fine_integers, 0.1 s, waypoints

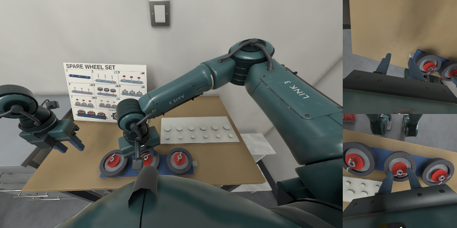R 309 47 85, -1 0 -100, -27 96 1, 38. L 367 296 115, 0 0 -100, -4 -100 0, 47. Base. Head -10 45. Camera 109 -14 483, 70 -12 -70, -17 -99 0
30906,4712,8531,4233,-31066,-84,3802,36741,29619,11469,31383,-700,-57,4745,0,0,0,-1716,7806

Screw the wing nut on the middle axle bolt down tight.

30933,4683,8533,4089,-31080,-71,121,36861,29605,11483,31384,-700,-60,4745,-56,8,-4,-1657,7801
